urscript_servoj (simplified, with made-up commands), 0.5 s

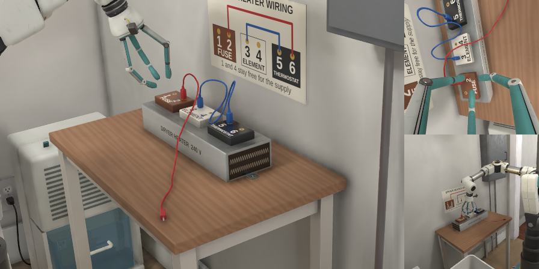R joints 108 -3 -112 80 -95 76 129, 571 137 177, 40 -14 -91, -63 68 -38, 36, tips 0 -24 199, 21 12 199, -21 12 199. Torso joints 365. Camera -251 -1286 719, 51 77 -40, 82 -57 -6
servoj([1.8866, -0.0511, -1.9500, 1.3911, -1.6541, 1.3186, 2.2465])
rq_move(203)
set_thumb([0.000, -0.024, 0.199])
set_index([0.021, 0.012, 0.199])
set_middle([-0.021, 0.012, 0.199])
set_torso([0.365])

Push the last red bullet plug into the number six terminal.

servoj([1.8920, 0.0158, -1.9479, 1.4910, -1.4757, 1.5125, 1.9375])
